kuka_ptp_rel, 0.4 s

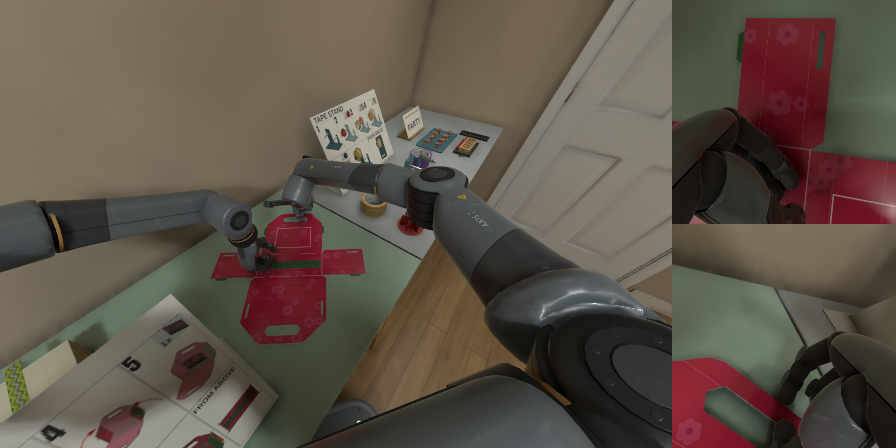R joints 76 30 -81 55 -128 56 -112, 718 -68 5, 2 -2 -100, 97 -24 3, 3, tips 18 34 107, 25 63 109, 6 44 66, -13 41 58. L joints 87 51 -102 87 -79 55 -11, 561 53 28, 35 -61 -71, 36 -62 70, 12, tips 17 -32 123, 25 -61 124, 6 -60 124, -13 -40 67. Torso joints 628. Base. Head -16 46. Camera 125 -23 564, 67 -19 -72, -28 -96 0

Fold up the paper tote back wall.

R: PTP_REL {A1 3.49, A2 4.97, A3 -3.77, A4 14.01, A5 -11.31, A6 3.96, A7 14.92}
R: GRIP(0.0)
R: SET_thumb({thumb_x 0.5, thumb_y 0.9, thumb_z 0.2})
R: SET_index({index_x 0.4, index_y -1.2, index_z -0.5})
R: SET_middle({middle_x 0.0, middle_y 1.0, middle_z -1.5})
R: SET_ring({ring_x -0.2, ring_y 1.2, ring_z -1.0})
L: GRIP(21.3)
